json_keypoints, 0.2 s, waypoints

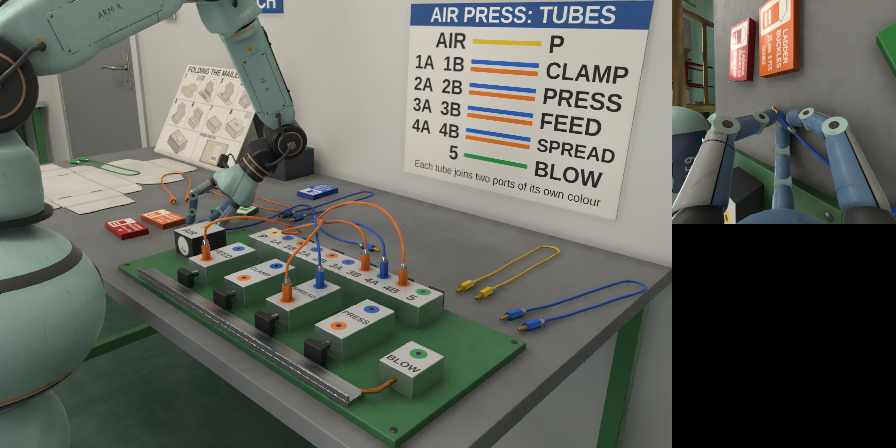R 392 69 4, -47 54 -70, 46 -53 -71, 14, tips 0 -17 146, 12 5 145, -13 5 146. Base. Camera -382 -778 406, 78 52 -34, 55 -83 0
{"arm": {"points": [447.9, 4.5, 88.7, 384.0, 77.8, 16.4, 399.4, 59.9, -7.5], "thumb": [0.0, -17.4, 146.4], "index": [11.7, 4.9, 145.0], "middle": [-13.3, 5.4, 145.8]}, "base": [0.0, 0.0, 0.000]}

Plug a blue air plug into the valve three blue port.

{"arm": {"points": [447.9, 4.4, 107.7, 387.1, 74.1, 30.6, 396.3, 63.5, 16.3], "thumb": [0.0, -17.3, 146.3], "index": [5.7, 4.9, 143.0], "middle": [-8.3, 5.4, 143.7]}, "base": [-0.1, -0.1, 0.000]}
